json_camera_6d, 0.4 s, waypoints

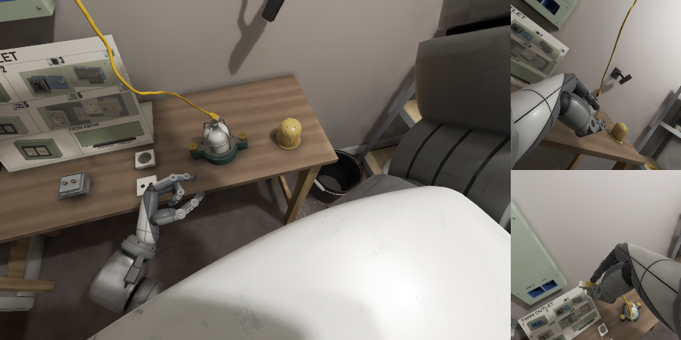R -269 -265 148, -63 3 77, 49 -76 43, 2, tips 16 36 135, 19 60 136, 7 49 67, -11 47 60. L -137 39 512, 83 -38 41, 46 88 -11, 12, tips 15 -31 134, 17 -70 135, 7 -47 80, -11 -44 71. Base. Head -31 60. Camera 1397, 0 -49 -87
{"right": {"position": [-0.269, -0.265, 0.148], "rotation": [-0.601, -0.652, -0.462, 0.489, -0.757, 0.433], "gripper": 0.002, "thumb": [0.016, 0.036, 0.135], "index": [0.019, 0.060, 0.136], "middle": [0.007, 0.049, 0.067], "ring": [-0.011, 0.047, 0.060]}, "left": {"position": [-0.137, 0.039, 0.512], "rotation": [0.320, -0.275, -0.907, 0.456, 0.884, -0.107], "gripper": 0.012, "thumb": [0.015, -0.031, 0.134], "index": [0.017, -0.070, 0.135], "middle": [0.007, -0.047, 0.080], "ring": [-0.011, -0.044, 0.071]}, "base": [0.000, 0.000, 0.000], "head": [-0.539, 1.053]}

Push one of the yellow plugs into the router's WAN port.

{"right": {"position": [-0.241, -0.307, 0.131], "rotation": [-0.600, -0.653, -0.462, 0.490, -0.757, 0.433], "gripper": 0.000, "thumb": [0.020, 0.054, 0.129], "index": [0.021, 0.043, 0.129], "middle": [0.007, 0.048, 0.067], "ring": [-0.011, 0.047, 0.060]}, "left": {"position": [-0.136, 0.039, 0.512], "rotation": [0.321, -0.275, -0.906, 0.456, 0.884, -0.107], "gripper": 0.012, "thumb": [0.015, -0.031, 0.134], "index": [0.016, -0.070, 0.135], "middle": [0.007, -0.047, 0.079], "ring": [-0.011, -0.044, 0.071]}, "base": [0.000, 0.000, 0.000], "head": [-0.538, 1.053]}
